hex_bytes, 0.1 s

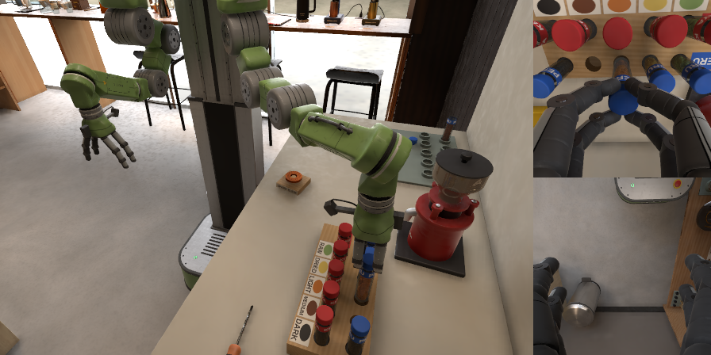R -523 552 852, 0 100 0, 94 0 -34, 126, tips 18 -74 147, 18 74 147, -18 74 147, -18 -74 147. L 190 529 410, 9 100 -4, 40 0 92, 3, tips 20 9 145, 18 -9 146, -18 -8 145, -18 10 145. Base. Camera 711, -2 61 79, 100 3 0

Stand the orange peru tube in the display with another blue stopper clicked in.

800800800800800800000800800800800800800800800800800800800804801835800800800FFF800800800800800800800800800800800800800800800
